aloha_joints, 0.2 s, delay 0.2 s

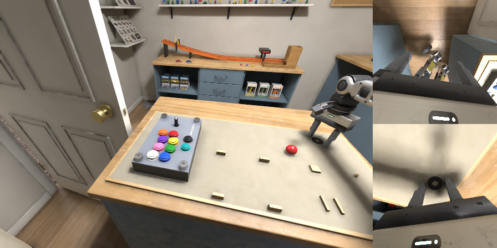R joints 75 79 -82 54 91 -83 -119, 374 -652 24, 0 0 -100, 100 6 0, 50. L joints 113 95 -83 133 -70 113 -92, 250 359 194, 0 0 -100, 71 -70 0, 110. Torso joints 389. Base. Camera 122 -29 417, 76 -27 -59, -34 -94 0
[1.979, 1.659, -1.440, 2.321, -1.213, 1.979, -1.614, 1.00, 1.316, 1.378, -1.430, 0.940, 1.594, -1.454, -2.077, 0.45, 0.389, 0.000, 0.000, 0.000]

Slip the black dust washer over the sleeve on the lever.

[1.979, 1.657, -1.440, 2.320, -1.213, 1.979, -1.612, 1.00, 1.302, 1.374, -1.432, 0.933, 1.601, -1.439, -2.081, 0.41, 0.388, 0.000, 0.000, 0.000]
